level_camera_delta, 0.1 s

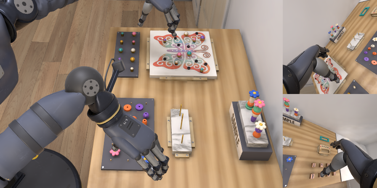R -3 647 413, 0 100 0, 91 0 -41, 96, tips 15 -12 123, 21 106 124, 4 106 125, -13 107 122, -28 104 102. L 54 644 891, 0 100 0, -91 0 41, 92, tips 15 12 123, 19 -106 124, 4 -85 123, -13 -92 122, -28 -98 105. Camera 890, 0 73 68, 100 0 0

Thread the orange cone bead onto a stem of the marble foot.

R500500500 L500500500500500500479i496500500m502542456r503552448l507562468
